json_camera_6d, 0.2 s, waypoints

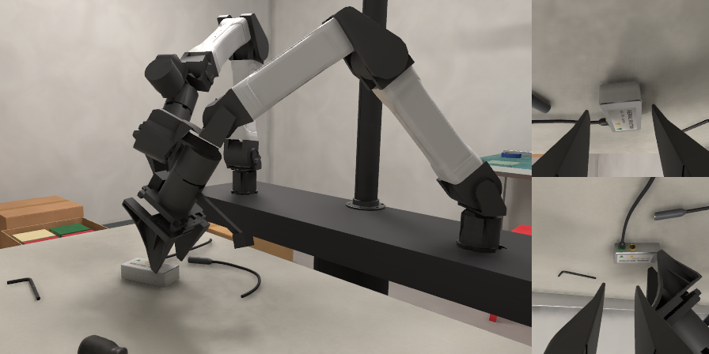R -184 18 891, -20 86 -47, 90 -3 -44, 30. L -156 135 767, -50 78 38, -45 14 -88, 62. Camera 1100, 1 -99 -16
{"right": {"position": [-0.184, 0.018, 0.891], "rotation": [0.395, 0.507, 0.766, 0.897, -0.032, -0.442], "gripper": 0.030}, "left": {"position": [-0.156, 0.135, 0.767], "rotation": [0.738, 0.616, -0.275, -0.447, 0.142, -0.883], "gripper": 0.062}}

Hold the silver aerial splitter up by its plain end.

{"right": {"position": [-0.183, 0.018, 0.891], "rotation": [0.395, 0.506, 0.766, 0.897, -0.032, -0.442], "gripper": 0.030}, "left": {"position": [-0.143, 0.102, 0.755], "rotation": [0.736, 0.618, -0.275, -0.447, 0.140, -0.883], "gripper": 0.062}}
